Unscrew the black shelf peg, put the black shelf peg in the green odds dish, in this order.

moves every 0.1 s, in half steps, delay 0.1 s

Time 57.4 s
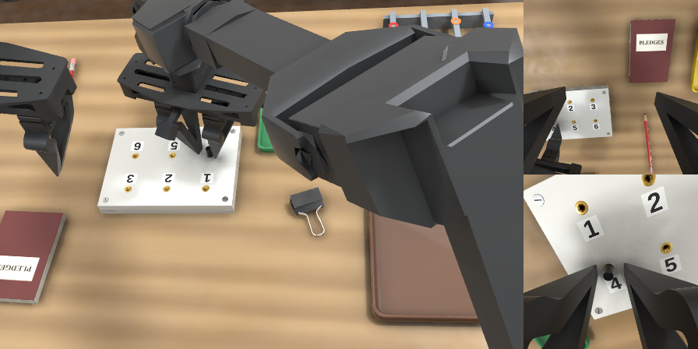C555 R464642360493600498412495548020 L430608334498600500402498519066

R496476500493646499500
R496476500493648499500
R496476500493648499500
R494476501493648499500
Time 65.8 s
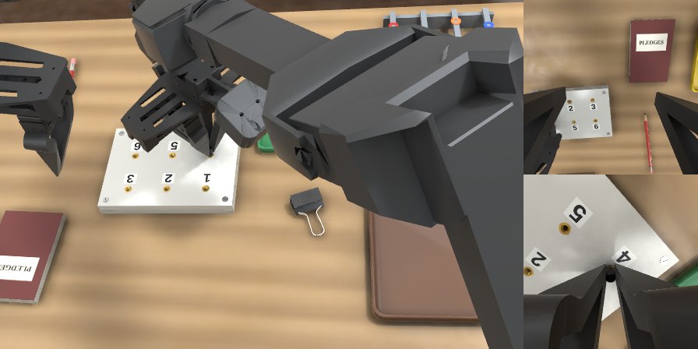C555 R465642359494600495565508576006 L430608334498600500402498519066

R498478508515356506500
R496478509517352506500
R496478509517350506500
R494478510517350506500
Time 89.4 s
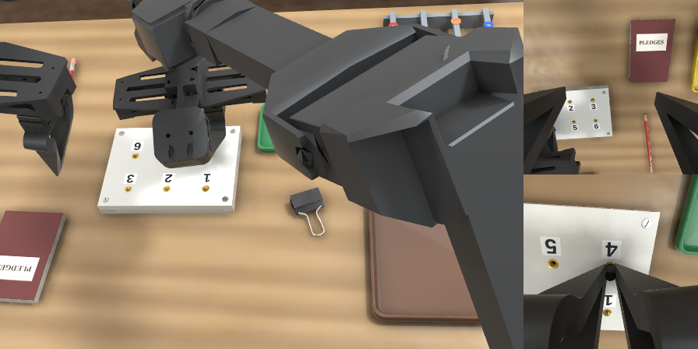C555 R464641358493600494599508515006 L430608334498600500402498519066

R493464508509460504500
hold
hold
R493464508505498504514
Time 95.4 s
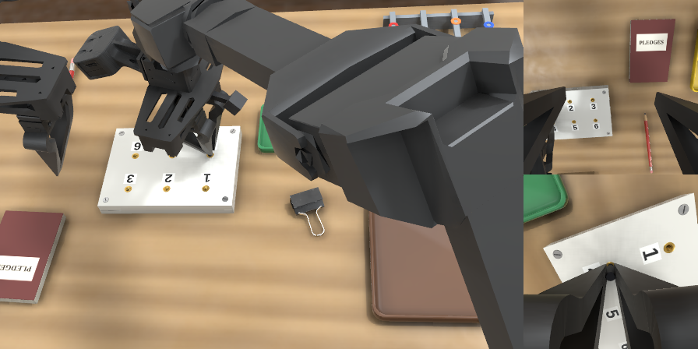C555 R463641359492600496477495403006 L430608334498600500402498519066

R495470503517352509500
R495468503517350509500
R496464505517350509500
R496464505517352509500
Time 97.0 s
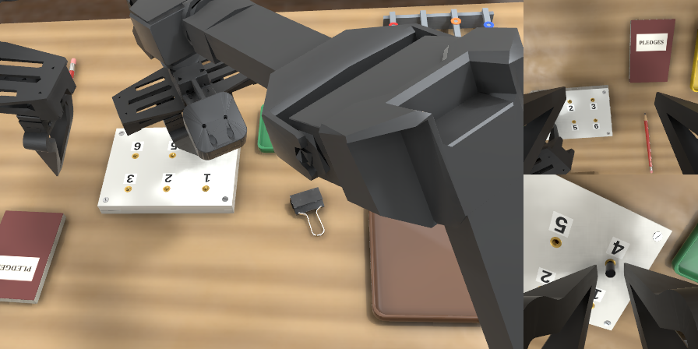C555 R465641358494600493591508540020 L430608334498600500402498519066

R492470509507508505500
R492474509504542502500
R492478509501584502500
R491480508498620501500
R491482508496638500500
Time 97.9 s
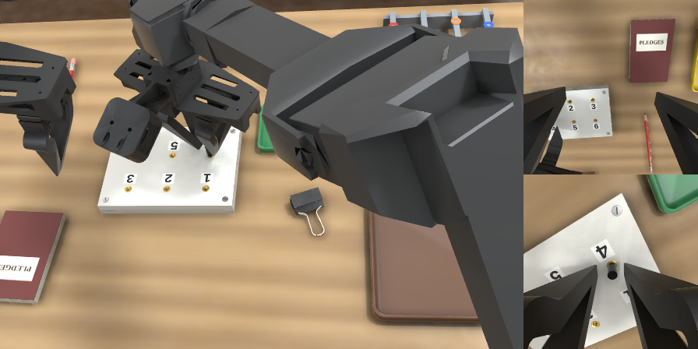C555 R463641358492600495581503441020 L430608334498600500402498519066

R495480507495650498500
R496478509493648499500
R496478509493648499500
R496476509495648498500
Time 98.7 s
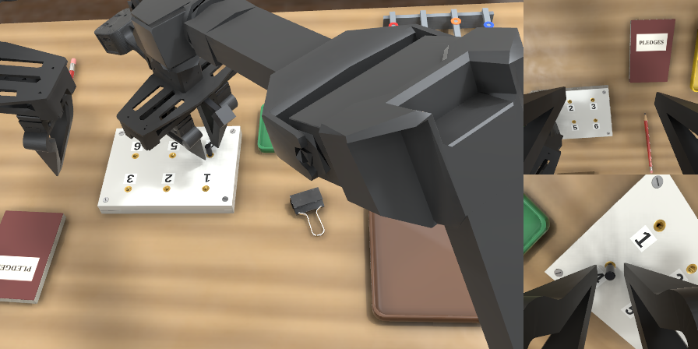C555 R464641360492600497426492434020 L430608334498600500402498519066

R498476505495648498500
R498476505495646498500
R498476504493646499500
R499476503492648498500
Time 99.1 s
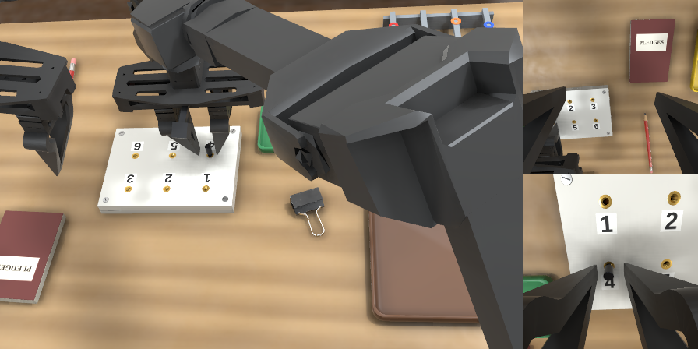C555 R464642360493600498401494516020 L430608334498600500402498519066

R499476503492648498500
R498476504494648497500
R496476505495648498500
R496476505495648498500
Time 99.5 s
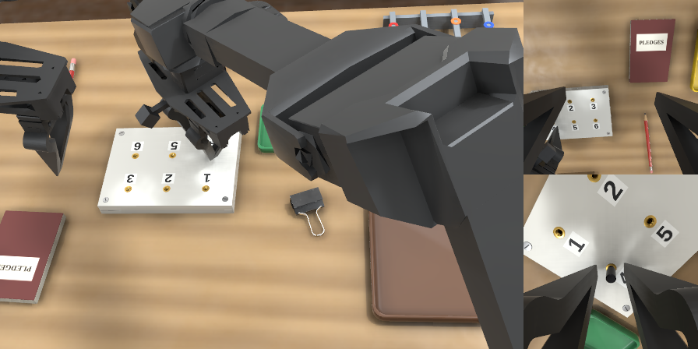C555 R465642359495600496449500586020 L430608334498600500402498519066

R493476504495648498500
R494476501493648499500
R492476502493638499500
R492476502496620500480
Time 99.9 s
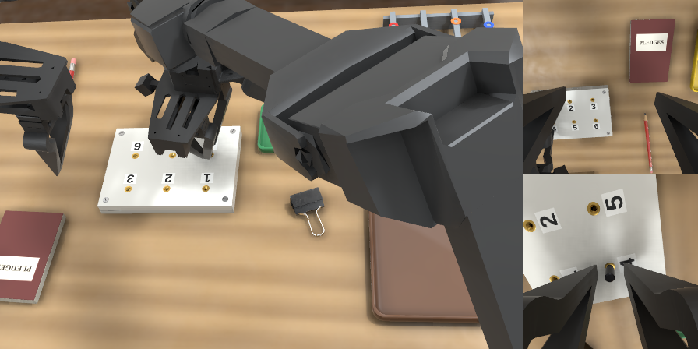C555 R465641359494600495545507589020 L430608334498600500402498519066

R493476504498578501500
R494476506
R494476506504512502500
R494476506505494504500
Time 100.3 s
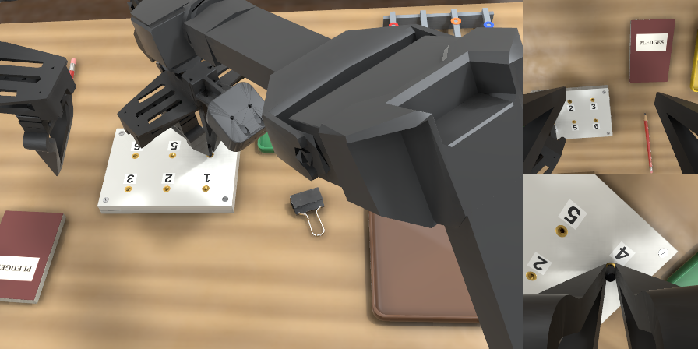C555 R465641358494600495578508562006 L430608334498600500402498519066

R495476507507460505500
R495476507510418506500
R496476509513382507500
R496476509516364507500
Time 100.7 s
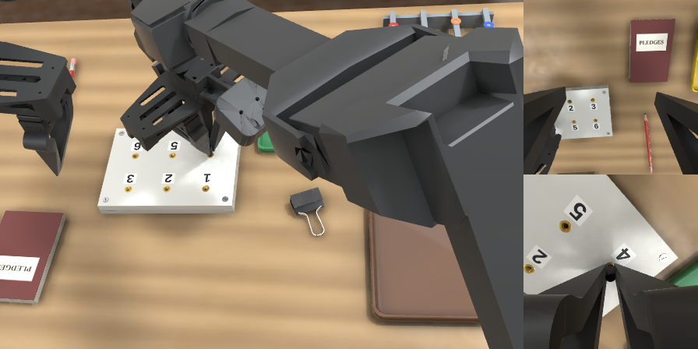C555 R465641358494600495565508576006 L430608334498600500402498519066

R494476510516356507500
R494476510516354507500
R492476509516354507500
R492474509516352507500
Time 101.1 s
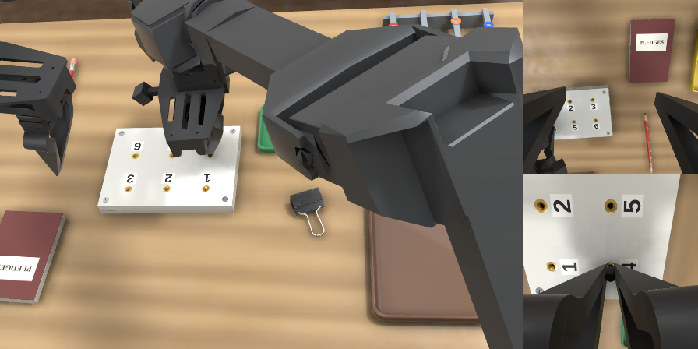C555 R465641359495600496489504599006 L430608334498600500402498519066

R492470509516352507500
R490466510517352506500
R489460509517352506500
R489454509517352509500
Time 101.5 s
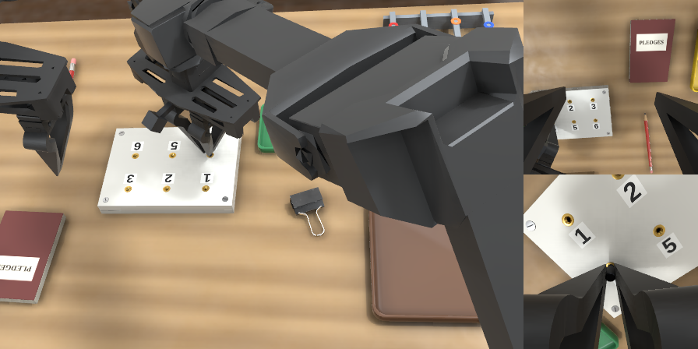C555 R465641359494600497417497556006 L430608334498600500402498519066

R489450509517352509500
R489446509517354509500
R489446509517354509500
R489452509518356511500
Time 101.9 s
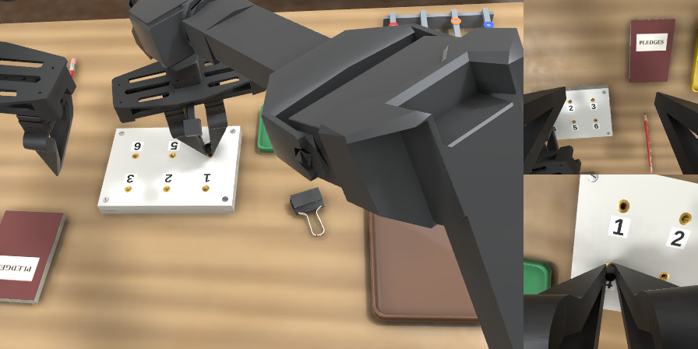C555 R464640359494600496404493471006 L430608334498600500402498519066

R488454507518364511500
R489458509518382511500
R491458508515422510500
hold
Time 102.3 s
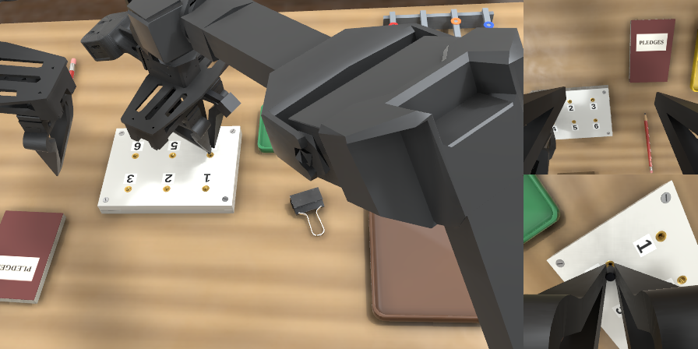C555 R464640359493600495455493411006 L430608334498600500402498519066

R492458509
hold
R496454509508506507500
R507426517516530512500
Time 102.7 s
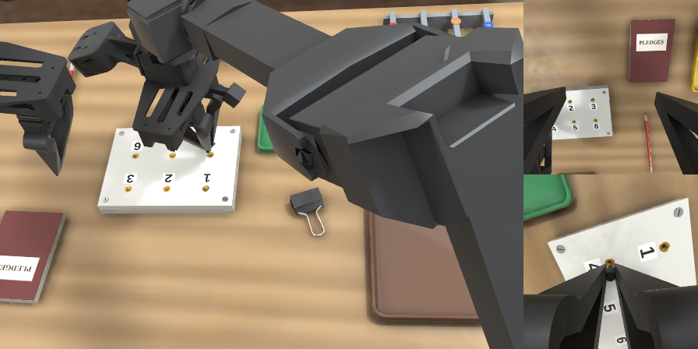C555 R463639359492600496471493405006 L430608334498600500402498519066

R524404526523558517500
R556410537529578523500
R583438550532584528500
R598480552529586532500
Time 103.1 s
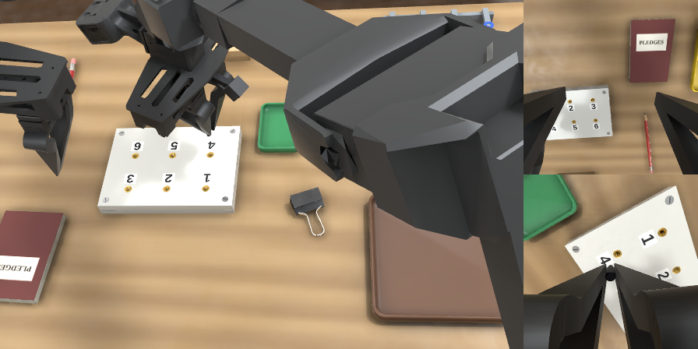C555 R467631362486599507443498418006 L430608334498600500402498519066

R596510552528584533500
R570524539522572531500
R541524527519556526500
R516508516515534519500
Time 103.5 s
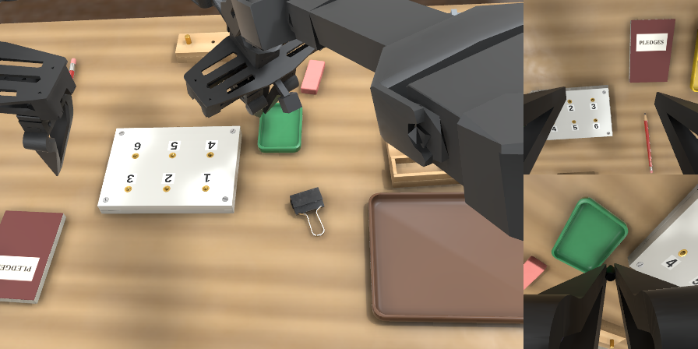C555 R481636368480595524415495447006 L430608334498600500402498519066

hold
hold
hold
R503480510
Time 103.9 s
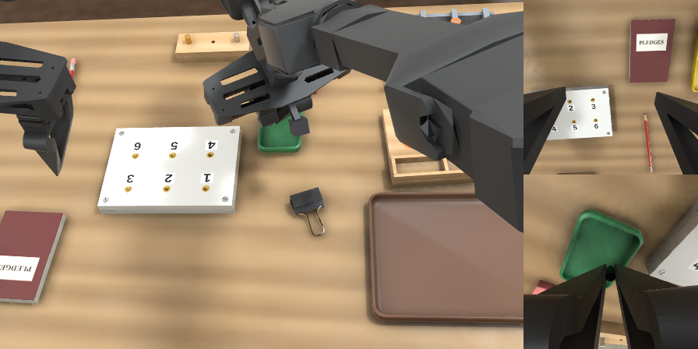C555 R483641369478593531409491460006 L430608334498600500402498519066

R506488510
R510498513509504504500
R511506515
R510510513
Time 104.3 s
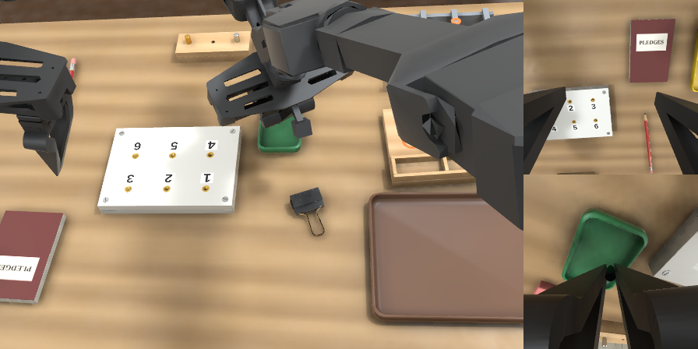C555 R484641370477592533409491460006 L430608334498600500402498519066

R508512509
hold
hold
hold
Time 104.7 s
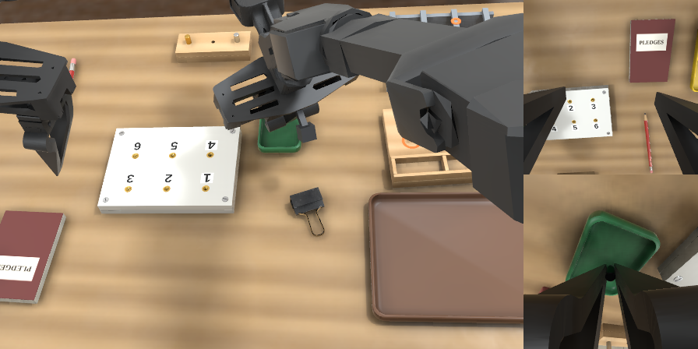C555 R485644371477591534408491461006 L430608334498600500402498519066

hold
R502496503503502501510
hold
hold
hold
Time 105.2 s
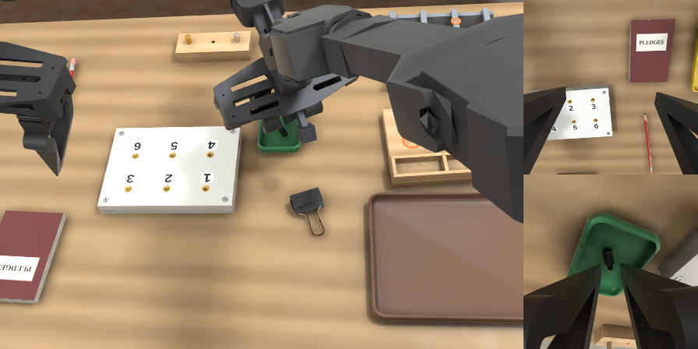C555 R485644371477591534408491461016 L430608334498600500402498519066

R502484503
R502466503
R503440498
R507406496503500501500
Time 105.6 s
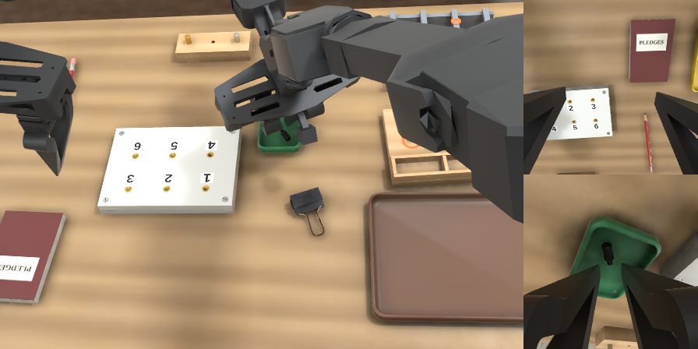C555 R486644370477592533408491462016 L430608334498600500402498519066

R511374491506500503524
R517360486
R521368481509500504540
R523384480509500504538
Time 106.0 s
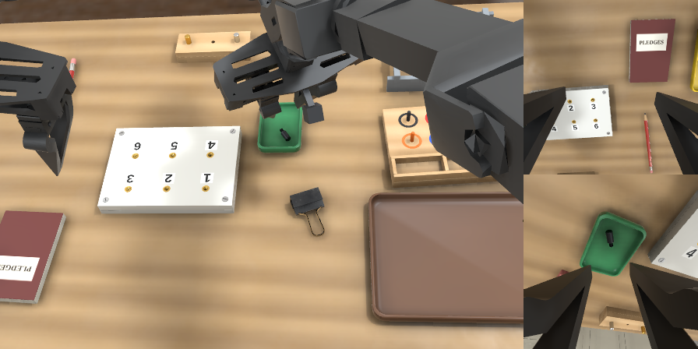C555 R488629366477592531408491461037 L430608334498600500402498519066

R518410483508500502500
R512438489
hold
R503470498
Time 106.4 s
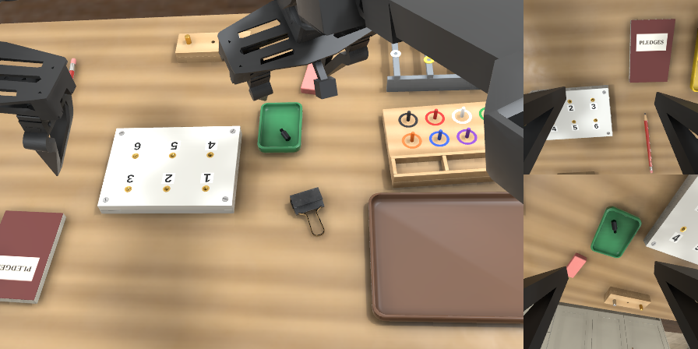C555 R490621364477592532408491461066 L430608334498600500402498519066

hold
hold
hold
hold
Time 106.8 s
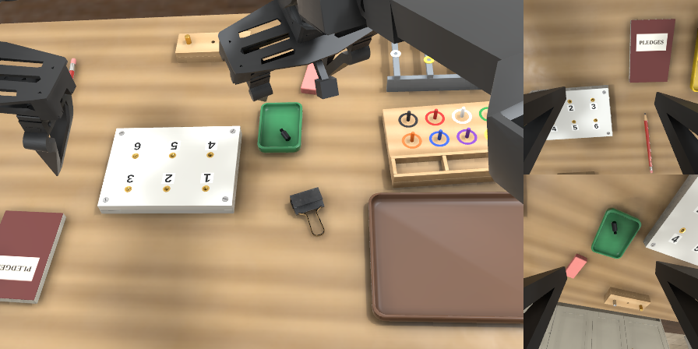C555 R490621364477592532408491461066 L430608334498600500402498519066

hold
hold
hold
hold
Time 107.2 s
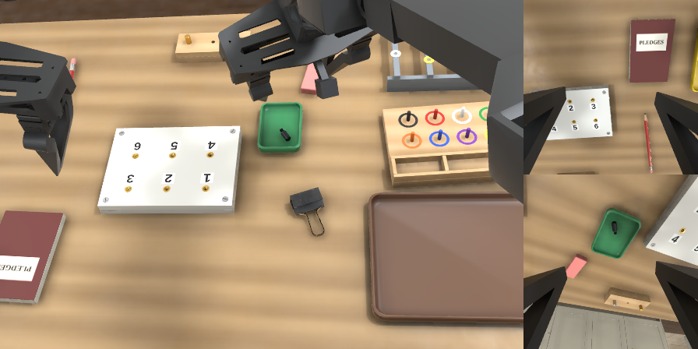C555 R490621364477592532408491461066 L430608334498600500402498519066

done
